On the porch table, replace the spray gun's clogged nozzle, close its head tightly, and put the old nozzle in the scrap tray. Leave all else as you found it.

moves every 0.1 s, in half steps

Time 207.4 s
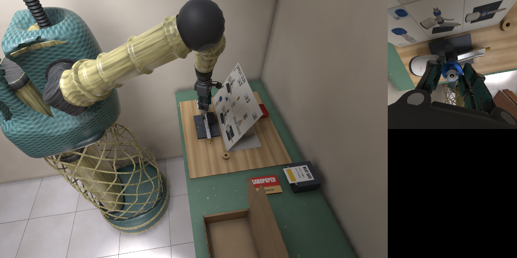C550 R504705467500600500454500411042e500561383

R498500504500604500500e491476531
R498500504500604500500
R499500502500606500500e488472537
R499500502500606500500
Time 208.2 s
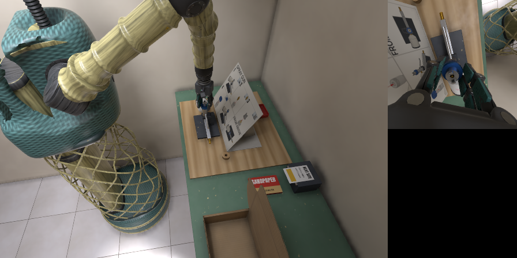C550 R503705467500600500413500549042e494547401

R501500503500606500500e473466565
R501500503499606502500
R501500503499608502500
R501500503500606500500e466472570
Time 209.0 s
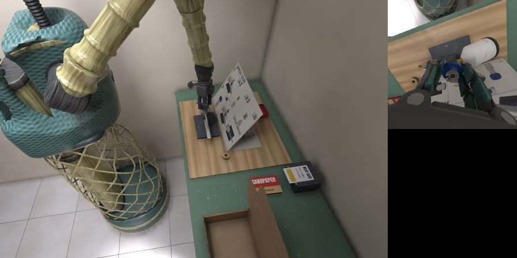C550 R503705467499600501555500584042e480536429

R502500501498606499500
R502500501498604499500e471492552
R502500501498606499500
R502500501498606499500
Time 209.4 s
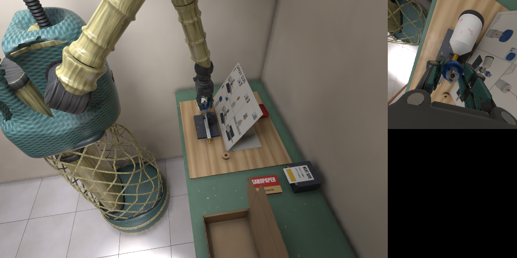C550 R503705467500600501598500519042e474534440

R502500501498606499500
R502500501498592499500e480500539
R502500501498570499510
R502500501500542500500
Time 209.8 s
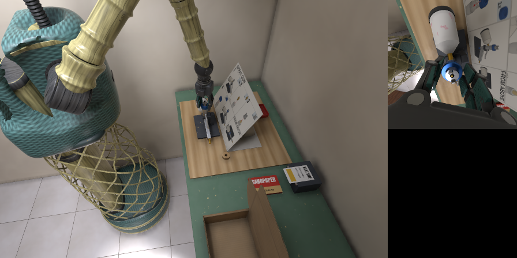C550 R504705467501600500591500458052e469533448

R500500500500516500500
hold
hold
R497500501500484500500
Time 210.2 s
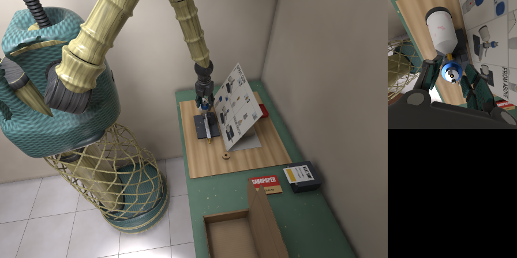C550 R504705467500600500590500456052e469533449

R499500502500464500500
R500500500500438500500
R500500500500412500500
R498500499500398500500
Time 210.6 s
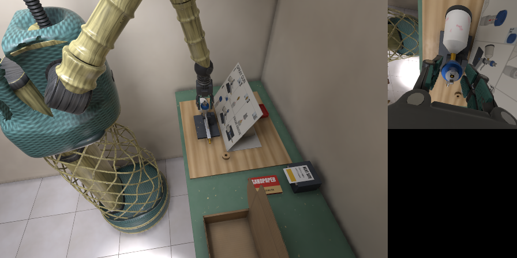C550 R504705467500600500600499510052e472533445

R500500500499394502500e527504451
R500500500499396502500
R500500500500396500500
R498500499500396500500e530510446
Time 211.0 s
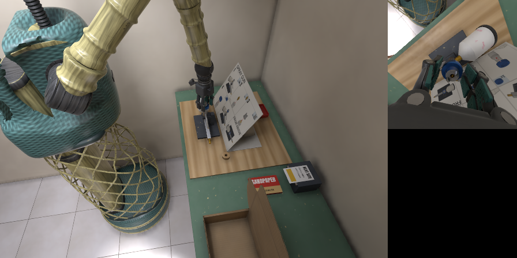C550 R504705467500600500561500579052e477534435

R499500502500396500500
R500500500502396501500
R500500500502396501500
R500500500500396500500e536524431
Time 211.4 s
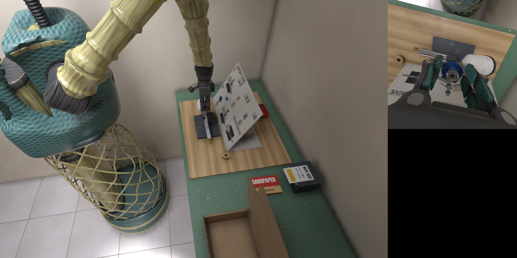C550 R504705467500600500486500599052e484538421

R499500502500394500500
R499500502500394500500
R498500499500396500500e530536432
R499498502500396500500
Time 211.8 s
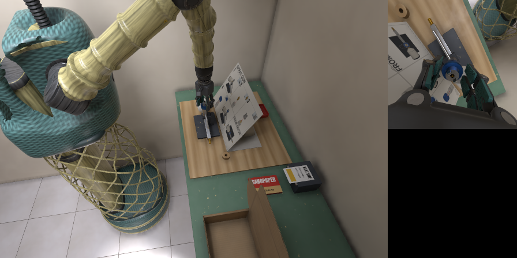C550 R504705467500600500418500558052e492545405

R500500500500396500500e527538438
R500500500500396500500
R498502499500394500500e521536450
R499500502500394500500
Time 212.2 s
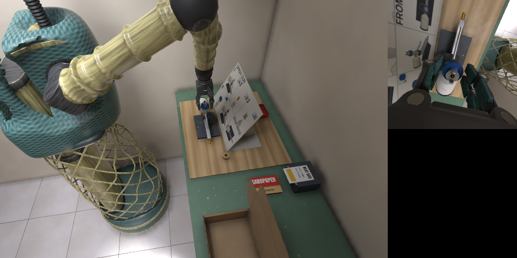C550 R504705467500600500402500481052e497553393

R499500502500396500500e516532461
R499500502500394500500
R500500500500394500500e513528466
R499500502500396500500
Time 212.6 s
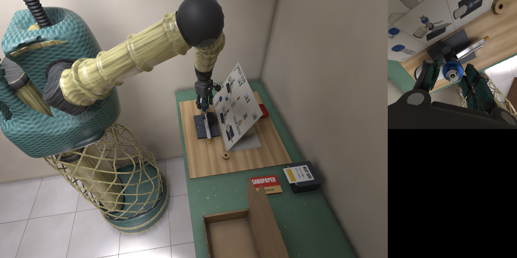C550 R504705467501600500438500421052e500560385

R500500500500398500500e509526473
R497500501499398502500
R498500499499400502500e507522477
R499498502502400501500
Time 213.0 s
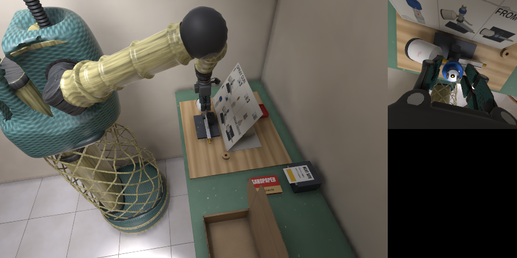C550 R504705467500600500521500402052e502565380

R500500500502400501500e505520478
R500500500500400500500
R499500502500400500500e506518485
R499500502500406500500
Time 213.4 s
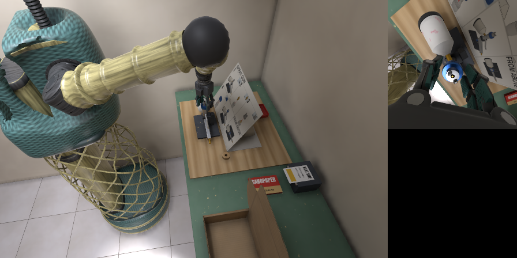C550 R504705467500600500582500443052e503568376

R500500500500424500500e505514487
R499500502500446500500
R500500500500474500500
hold
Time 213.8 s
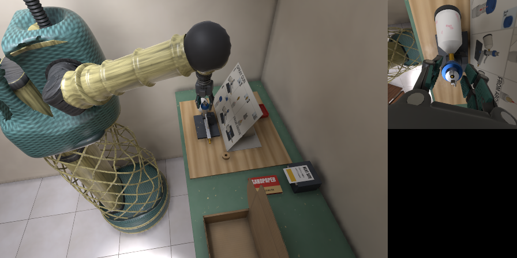C550 R504705467500600500597500474052e504570375

hold
R497500501500502500460
R498500499500500500460
R500500500500500500460
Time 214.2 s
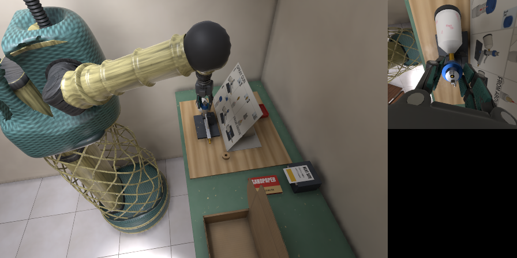C550 R504705467500600500597500474043e504570375

R499498502500500500490
R499500502500500500490
R499500502500500500490
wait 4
R499500502500522500500
R499500502500546500500e499496502
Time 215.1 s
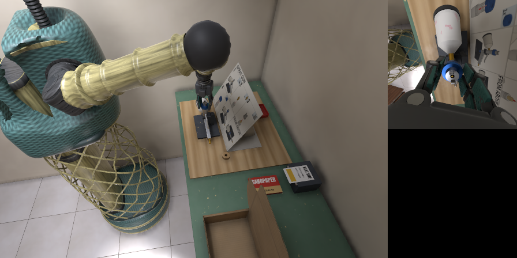C550 R504705467500600500595500467042e503570375

R499500502500570500500
R499500502500590500500e497488510
R499500502500598500500
R499500502500598500500e494484515
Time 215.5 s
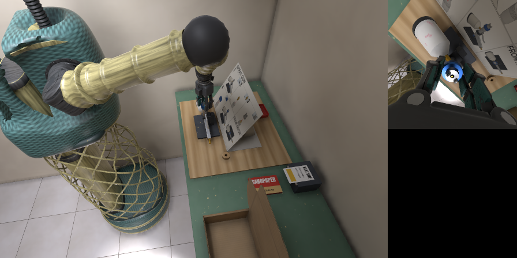C550 R504705467500600500557500418042e503567377

R499500502500600500500
R499500502500600500500e494482515
R499500502500598500500
R499500502500600500500e494480521
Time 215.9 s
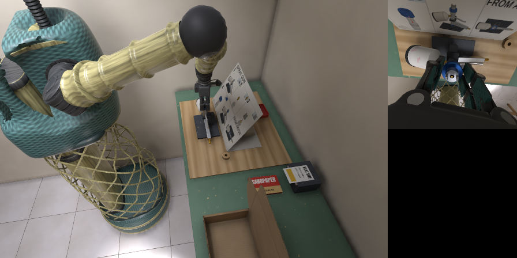C550 R504705467500600500484500401042e501563381

R498500504500598500500
R498500504500600500500e492478525
R498500504498598499500
R498500504500598500500e490476529
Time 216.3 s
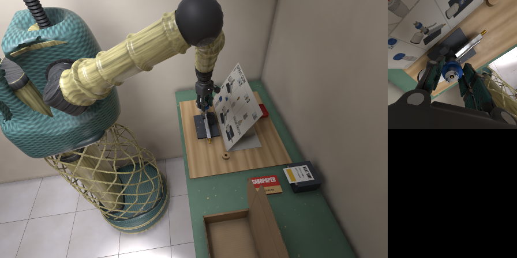C550 R504705467500600500421500439042e499558387

R498500504500600500500
R498500504500600500500e488474537
R500500504500598500500
R500500504500600500500e483470543
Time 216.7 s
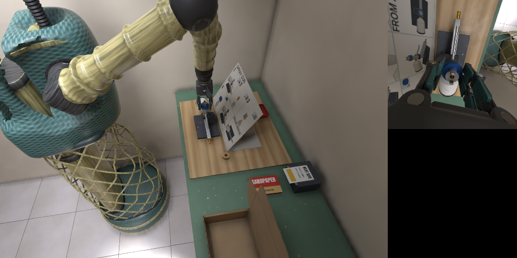C550 R504705467500600500401500511042e496552395

R500500504500600500500
R500500504500600500500e477468553
R501500503500598500500
R501500503500600500500
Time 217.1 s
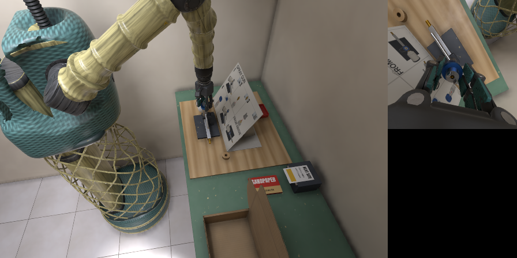C550 R503705467500600500429500570042e491544406

R501500503500600500500e472470564
R501500503500598500500
R501500503500600500500
R501500503500600500500e470480563
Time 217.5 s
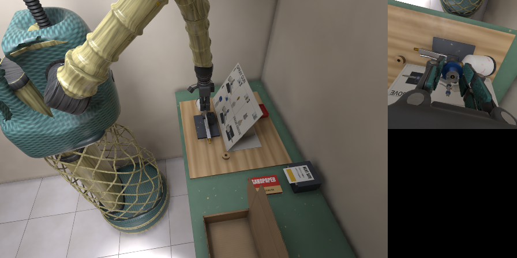C550 R503705467500600500506500600042e484538421

R502500501500600500500
R502500501500598500500
R502500501498598499500
R502500501498600499500e472492551
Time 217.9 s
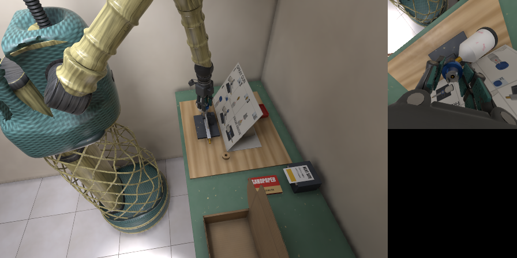C550 R503705467500600501573500568042e478535433

R502500501498600499500
R502500501500596500500
R502500501500578500500
R500500500498560499500
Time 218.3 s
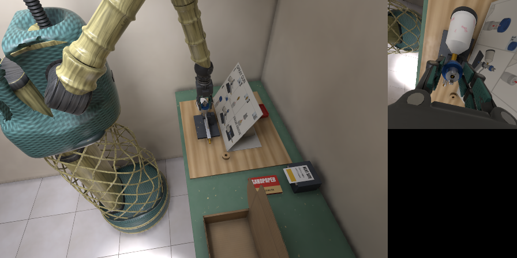C550 R503705467500600501600500506042e473534442

R500500500498552499500
R500500500500550500500
R500500500500552500500
R500500500500548500500
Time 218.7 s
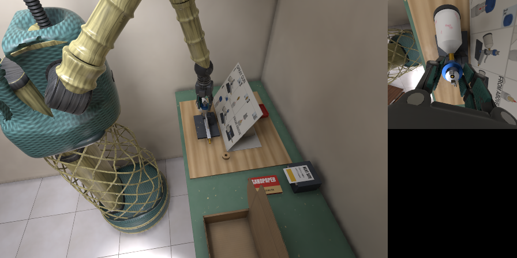C550 R503705467500600500595500467042e470534447

R502500501500530500500e496500507
hold
R502500501500506500500
hold
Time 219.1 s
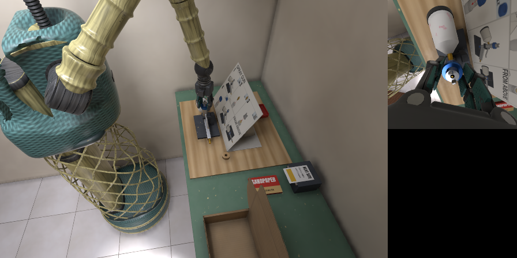C550 R503705467500600500590500457042e470534448

R500500500500506500514
hold
hold
hold
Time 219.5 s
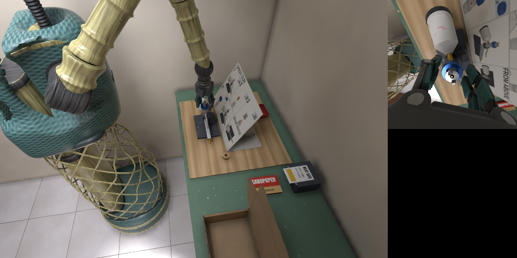C550 R504705467500600500589500455056e470534448

R500496500500500500540
R500484500500498500540
R499466502500496500540
R499440502500492500521
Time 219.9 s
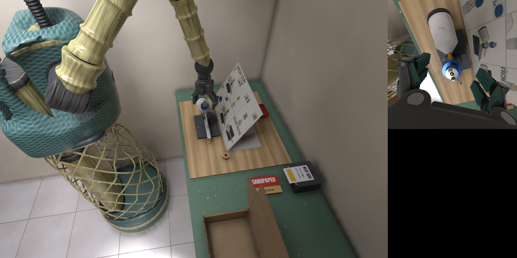C550 R504702467500600500590500456101e467531447

R498422499500488500500e457444465
R498414499500488500500e454442458
R500418500500490500500e453448460
R500436500500492500500e463462467
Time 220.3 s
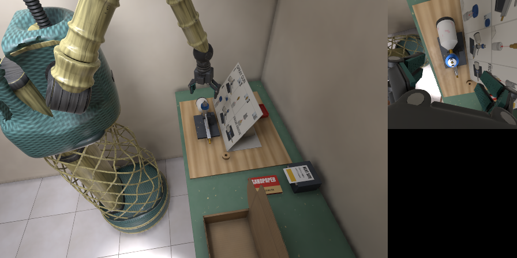C550 R504684467501600501593499464112e457519439

R500456500499494502500
R500478500499496502500
hold
hold
